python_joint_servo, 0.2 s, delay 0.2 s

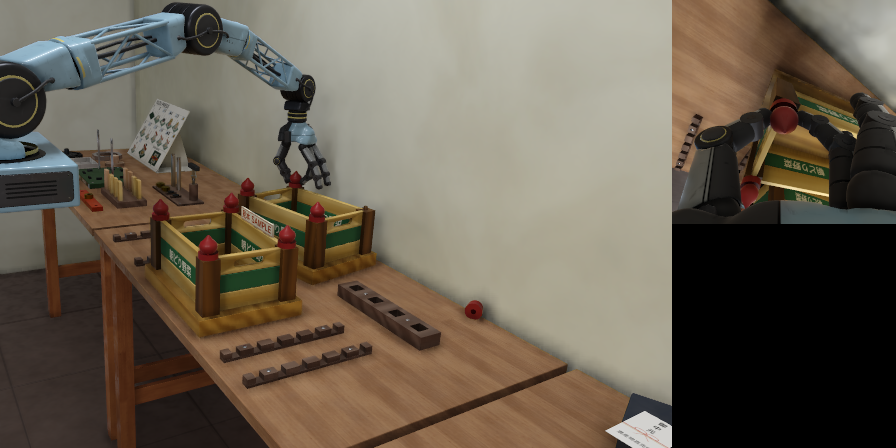R joints -21 69 1 45 -3 65 82, 922 325 197, 2 -3 -100, 50 -86 4, 28, tips 0 -27 175, 30 95 176, 0 24 177, -30 95 176. Torso joints 666. Base. Camera -96 -1284 648, 57 77 -30, 82 -57 7
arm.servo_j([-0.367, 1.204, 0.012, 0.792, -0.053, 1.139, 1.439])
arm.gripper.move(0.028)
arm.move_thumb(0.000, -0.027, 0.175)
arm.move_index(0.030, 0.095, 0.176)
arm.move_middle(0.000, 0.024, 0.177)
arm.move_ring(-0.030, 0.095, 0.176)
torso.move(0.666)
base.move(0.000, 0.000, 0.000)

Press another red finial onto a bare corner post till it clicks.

arm.servo_j([-0.367, 1.208, 0.013, 0.789, -0.052, 1.140, 1.439])
arm.gripper.move(0.043)
arm.move_thumb(0.000, -0.037, 0.175)
arm.move_index(0.030, 0.105, 0.171)
arm.move_middle(0.000, 0.034, 0.177)
arm.move_ring(-0.030, 0.105, 0.171)
